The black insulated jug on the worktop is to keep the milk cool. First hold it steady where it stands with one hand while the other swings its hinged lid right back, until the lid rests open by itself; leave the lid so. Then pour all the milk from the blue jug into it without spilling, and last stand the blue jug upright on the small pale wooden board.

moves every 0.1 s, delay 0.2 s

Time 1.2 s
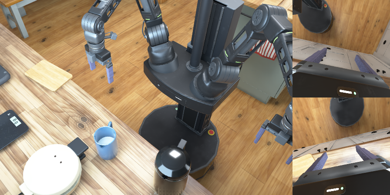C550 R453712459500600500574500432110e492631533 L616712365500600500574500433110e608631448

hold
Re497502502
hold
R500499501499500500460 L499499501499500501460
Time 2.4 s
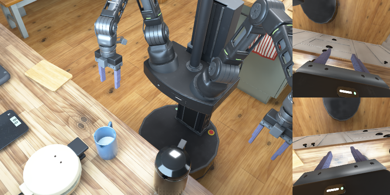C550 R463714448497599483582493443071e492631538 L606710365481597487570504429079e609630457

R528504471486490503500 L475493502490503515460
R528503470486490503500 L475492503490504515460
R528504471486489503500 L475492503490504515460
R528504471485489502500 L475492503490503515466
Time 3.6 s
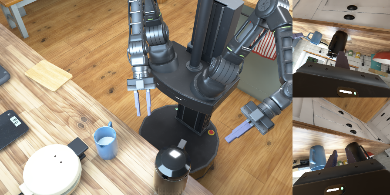C550 R501720409509570429599484498031e493630531 L573701368424550459552510415000e621635475

R530501471486489502500e476513468 L476491505490504515500
R532502471485489502500e477516464 L477491505490504515500
R530502472485489502500 L477491505490504515500
R529503474486490503500 L477491506490503514500
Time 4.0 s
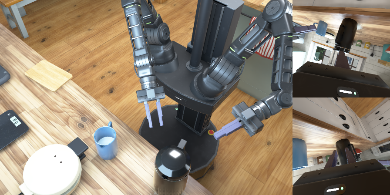C550 R515722395520552417598491518031e484634518 L561697370412522458544507411000e629639472

R526503476487490503500 L479491506490503513500
R523503479488491502500 L482492505491503512500
R517502484491494501500 L487494504493502509500e495497473
R511501491494496501500 L492496503496501506500
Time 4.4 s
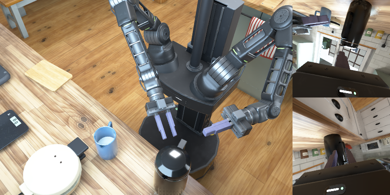C550 R527723384531536412594501534031e476643502 L552693372408497461538502408000e634642463

R505500497 L496497503498500503500
hold
hold
hold
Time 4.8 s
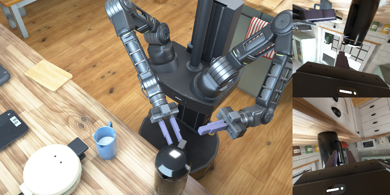C550 R532723380535529411592504538031e474648495 L549692373408488463538500407000e632641454

hold
L500499501
R499499502 L500499502
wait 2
R500499501 L499498502
R502500496 L497498501
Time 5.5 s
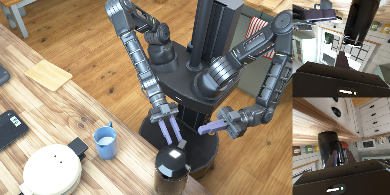C550 R532723380535530411592504538031e474648495 L549692373408488463537500407000e632641455

R504503490 L495499499
R506506483 L492499498
R508507479 L489499497
R508506480 L486499496500501500500
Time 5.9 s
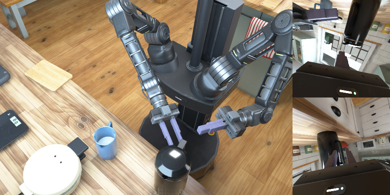C550 R533724377535530411592504538031e474649493 L548692373408488463537500407000e632641454

R507505483 L484498495
R505504487 L483498495
R504502491500501500468 L484498495
R502500496 L487500497
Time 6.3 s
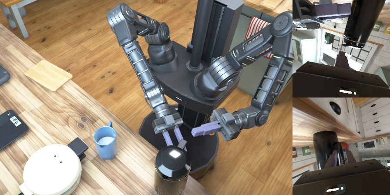C550 R536727369535530411592504538031e476654484 L543691371408488464536500407000e629639449

L490502498
R499499502 L493502499
L496501500
hold
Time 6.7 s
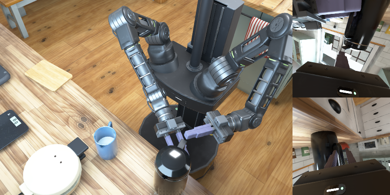C550 R537728365535530411593504537028e478655482 L536692368408488464536500407000e624638444

hold
L500499502
hold
hold
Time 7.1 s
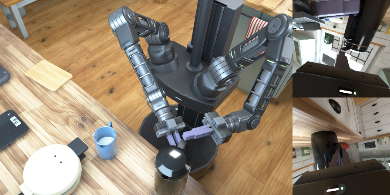C550 R537728365535530411593504537011e478655482 L535692367408488464537500407000e622637442

hold
L500502502
L500505502
L500507502
L500508501
L499510501
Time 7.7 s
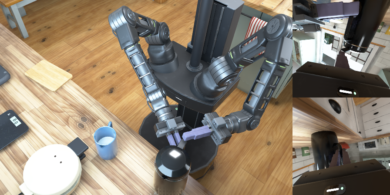C550 R537728365534530411593504537011e478655482 L535694367408488464537500407000e620636441

L499514501
L499514500
L498509499
L498507499500500499500e491500492
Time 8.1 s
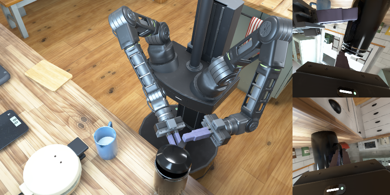C550 R537728365534530411593504537011e478655482 L535697368408487464536500407000e612635436

L498505499e501502495
L499503498e504503496
L499503497e502503494
L498502496
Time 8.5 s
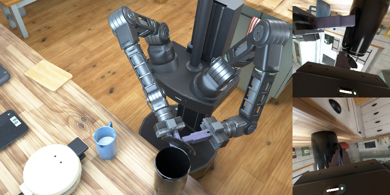C550 R537728365534530411593504537011e478655482 L534700367408488464536500407000e607635432

L497501496
L497500496
L498499497
hold
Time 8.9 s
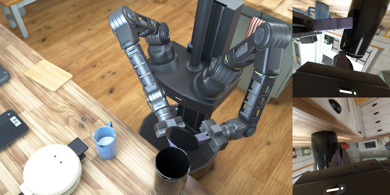C550 R537728365534530411593504537011e478655482 L533702365407488464536500407000e607636430

R501500502499499500500
hold
hold
R500499501500500500500
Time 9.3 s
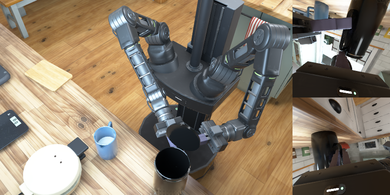C550 R537728365534530411593504537011e478655482 L533702364407488464536500407000e606636429

hold
R500499502
hold
hold
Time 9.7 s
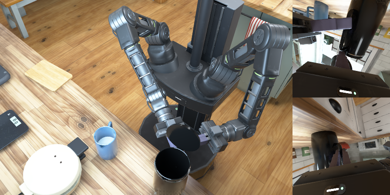C550 R537728365534530411593504537011e478655482 L533702364407488464536500407000e606636429

R500499502
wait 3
R500499502500500500521 L505499503501500497500
L512500505502499494500
L520502508504499490500
R499498503500500500515 L525503508506499487500
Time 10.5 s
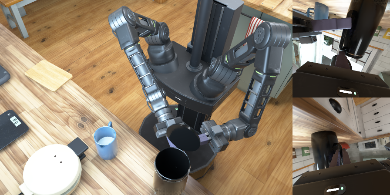C550 R537728365534530411593504537011e478655482 L535702364407491464536500407000e607636431

R497496511 L526502506507497486500
R494494521 L524502502507495485500
R487490532499501499500 L523502499508494485500
R481488538499504499500 L523502497508494485500e500498535
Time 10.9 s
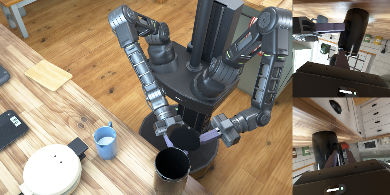C550 R536728367534530411593504537032e477654483 L544703367408509461539501408000e614633448

R478491534500510499500 L523502496508494485500
R475495525500515499500 L523502496508493486500
R475498517499518499500 L522501496508493486500
R476501512500519499500 L522501496508493486500
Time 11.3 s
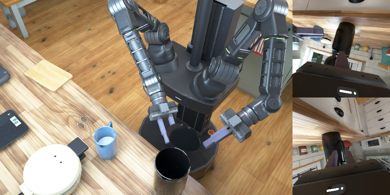C550 R527724382525529408596503527026e476646495 L555704365419537455549502413000e615632464

R476502509500519499500 L521501496507493487500
R476502509499519499500 L520501497506494488500
R477503510500519499500 L515500498505496491500
R477503510500519499500 L509500499504497494500
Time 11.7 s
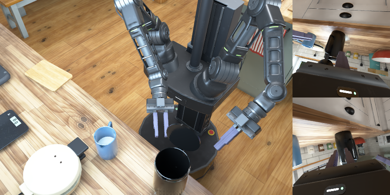C550 R517724387500528404600501500026e483641497 L565705363433557453558501419000e611631472

R478502510500519499500 L504500500
R478502511500519499500 L501499501500500499500
R478502511499519499500
R478502511499519499500
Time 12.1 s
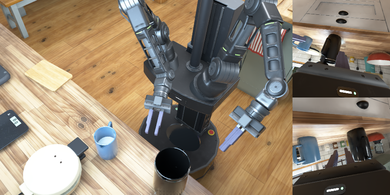C550 R507725391473528408596499472026e487641494 L569705362439564453561500421000e608630473

R478502511500519499500e519499489
R478502512500519499500e526496491
R479502512499519499500e527497492
R479502512499519499500e525499492
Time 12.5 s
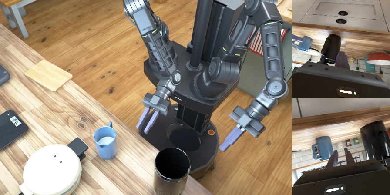C550 R497727396449528419584498446026e493641489 L569705362439564453561500421000e608630473

R479502513500519498500e524499493
R479502513500519498500e524499493
R479502513500518499500e523501493
R480502513500518499500e522503493
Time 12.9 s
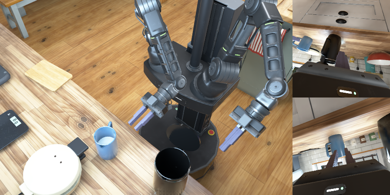C550 R487728401429529436566495425026e504641486 L569705362439564453561500421000e608630473

R481502513499518499500e519504493
R483502512499516499500e515505493
R487501510500512499500e511503495
R491500507500508499500e508502497
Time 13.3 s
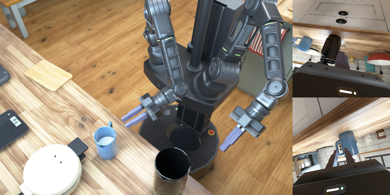C550 R479729406415530457543494410026e513642483 L569706362439564453561500421000e608630473

hold
hold
hold
R502500500500503500500
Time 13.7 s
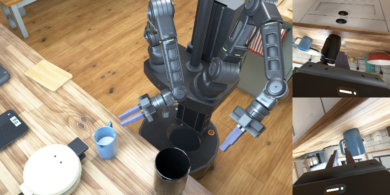C550 R476729408411531466534493406026e517643481 L569705362439564453561500421000e608630473

R503500498500506500500e512506492
R503500496500509500500e518510489
R500502494500510500500e518513487
R491505495500507500500e514511489
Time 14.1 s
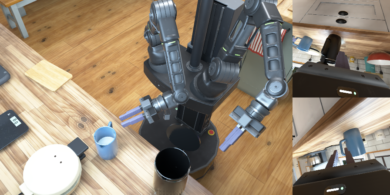C550 R477729407409531472528493404026e519644480 L569705362439564453561500421000e608630473

R483506496499503500500e510507494
R480506497e508505496
R481505497500500500500e507504497
R483504497e507504497
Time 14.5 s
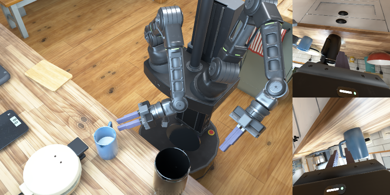C550 R472732405407531480519493402026e525649475 L569706362439564453561500421000e608630473

R487504498e504503497
R492502500
hold
hold
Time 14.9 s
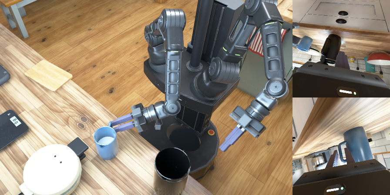C550 R466734403407531480519493402026e528650474 L569705362439564453561500421000e608630473

R500499501500500500474
hold
hold
hold
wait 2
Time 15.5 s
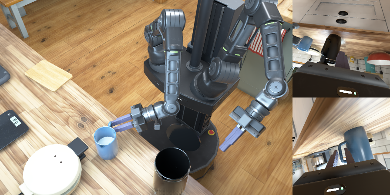C550 R465734403407531480519493402023e527650474 L569705362439564453561500421000e608630473

hold
hold
hold
hold
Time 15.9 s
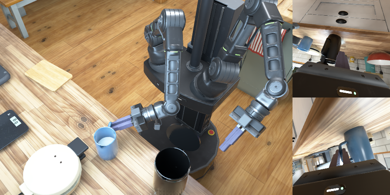C550 R465734403407531480519492402011e528650474 L569705362439564453561500421000e608630473

hold
hold
R500492501
R501483500
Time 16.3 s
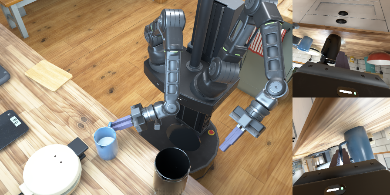C550 R465734403407531480519492402011e528650474 L569705362439564453561500421000e608630473

R502471499
R505461496497499501500
R510454490497495501500 L500499502
R513454484498490501500
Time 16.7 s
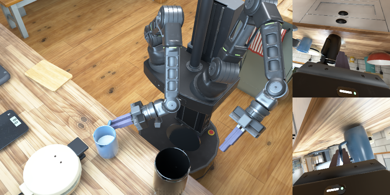C550 R465728403407532481519495402011e526647477 L569706362439564453561500421000e608630473

R513462481498486501500
R511472482498483501500
R509479483498482501500
R507482484498482501500
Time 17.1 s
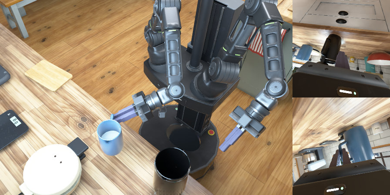C550 R470710396411533467533494406011e523639487 L569706362439564453561500421000e608630473

R506484485498483501500e492491519
R505486486498483500500
R505486486498483500500
R503487487498483500500
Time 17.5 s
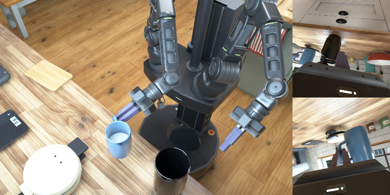C550 R473704389422532446555495417011e518634496 L569706362439564453561500421000e608630473

R502487487498482500500
R501487487498483500500
R501487487498483499500
R501488486498483499500
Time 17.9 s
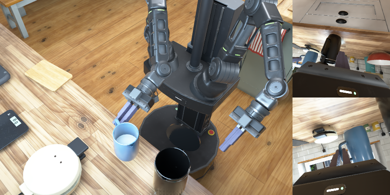C550 R476698381443532425578494438011e511631504 L569706362439564453561500421000e608630473

R501488486498483500500
R501488486498483500500
R500488486498483499500
R499488486499483499500
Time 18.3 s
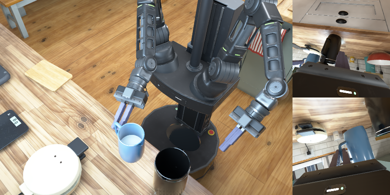C550 R477694374465532412592495462011e503631508 L569706362439564453561500421000e608630473

R500488486500483501500
R501488486500484503500
R502488485501485504500
R503486484501485505500
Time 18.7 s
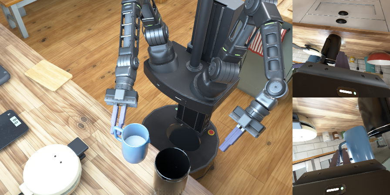C550 R477691368490534406599496488011e490634509 L569706362439564453561500421000e608630473

R503485485501485506500
R503483486501486508500e464531489
R505484486501487509500
R506488487501488510500
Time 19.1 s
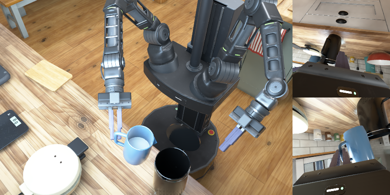C550 R478687361509540409599507513011e472644506 L569706362439564453561500421000e608630473

R507490487500489511500
R507491487500490512500
R508491488501491512500
R507492488501492513500
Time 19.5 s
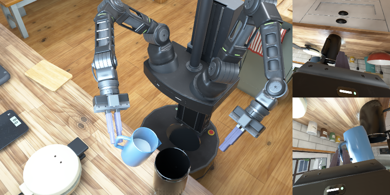C550 R480683355517546413593522530011e465654498 L569706362439564453561500421000e608630473

R507492488500494512500
R505492488500496510500
R503492491500498507500
R502494494499500504500
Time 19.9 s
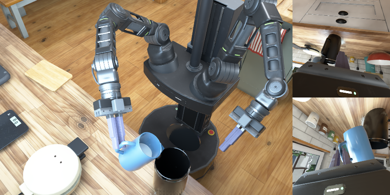C550 R483681348518553417580542544011e469657489 L569706362439564453561500421000e608630473

R501495498499500502500
hold
hold
hold
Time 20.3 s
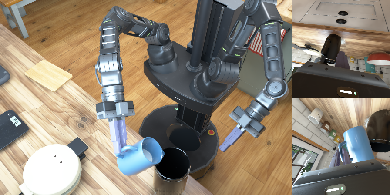C550 R484679345514554417575549545011e472657485 L569706362439564453561500421000e608630473

R502495501499500501500
R504492500499500504500
R508489500499500508500
R509488499499500511500
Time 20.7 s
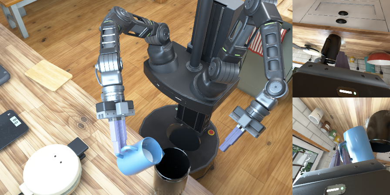C550 R484679345514554417574549545011e473657484 L569706362439564453561500421000e608630473

R511488499500499512500
R510490500500499511500
R509491500499499511500
R508491500499498510500
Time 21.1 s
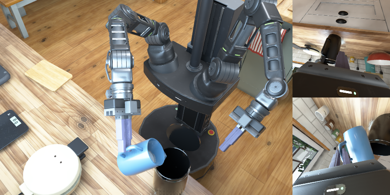C550 R488675343505556417564562545011e479653483 L569706362439564453561500421000e608630473

R508491501500498508500
R507492501500499507500
R506493501499499507500
R506493501499499507500
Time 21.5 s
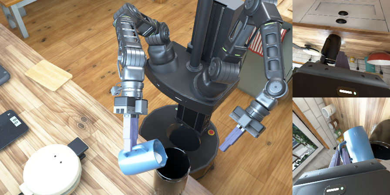C550 R492672342498556417552571547011e484651481 L569706362439564453561500421000e608630473

R506493502499499506500
R507493502499499506500
R507493502499499507500
R507494501500499507500
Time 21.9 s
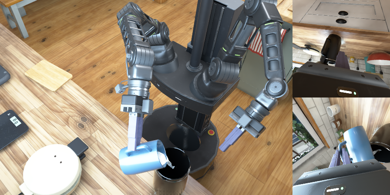C550 R494670342492555417543577547011e487650481 L569706362439564453561500421000e608630473

R507494501500499507500
R507494501499499507500
R508494502499499507500
R508494502499499507500
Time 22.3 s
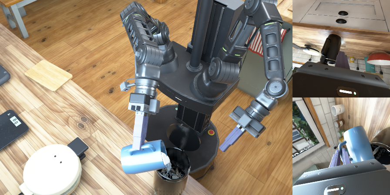C550 R497669342487554417533581547011e491649480 L569706362439564453561500421000e608630473

R508494502499499507500
R507494502500499507500
R509494502500499507500
R509494502499499508500
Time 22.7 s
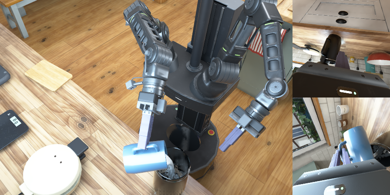C550 R501667341483551416523585547011e494648480 L569706362439564453561500421000e608630473

R509495502499499508500
R509495502499499508500
R510495502499499508500
R509494502499499508500
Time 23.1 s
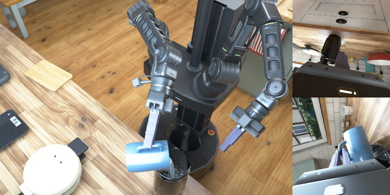C550 R505665341478548415512587547011e498647480 L569706362439564453561500421000e608630473

R511493502499498509500
R512494502499498510500
R514494503499499511500
R516494503499499513500
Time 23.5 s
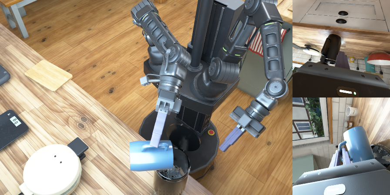C550 R508664341474545415502589546011e501646480 L569706362439564453561500421000e608630473

R516494503498498514500
R517495503498498513500
R516496504498498513500
R515497503499498512500e508500498
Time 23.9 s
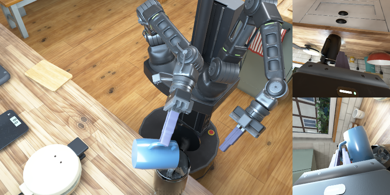C550 R516662342468537413482588544011e507645480 L569706362439564453561500421000e608630473

R511497503499499509500e505501497
R507498503499499506500
hold
R500497502
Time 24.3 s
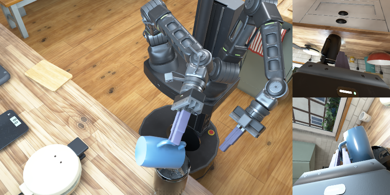C550 R522661342464530412467584542011e510645479 L569706362439564453561500421000e608630473

hold
hold
hold
R500498502499500502500
